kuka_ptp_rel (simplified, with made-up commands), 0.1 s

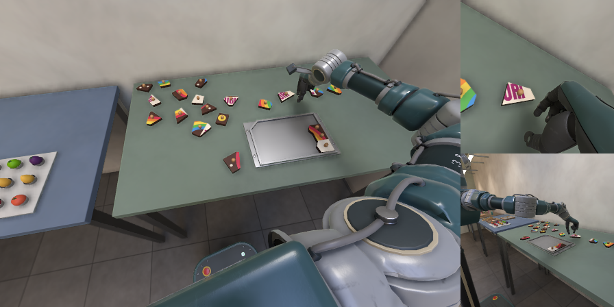R joints 54 77 -63 84 57 -52 46, 560 -521 66, 1 0 -100, 87 -49 0, 15, tips 15 26 125, 15 68 125, 7 43 74, -10 41 65, -22 40 58. Torso joints 715. Base. Head -22 58. Camera 116 -32 571, 49 -19 -85, -38 -93 0

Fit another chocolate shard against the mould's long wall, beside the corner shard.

PTP_REL {A1 1.39, A2 -3.45, A3 0.61, A4 -6.09, A5 4.91, A6 0.36, A7 -10.70}
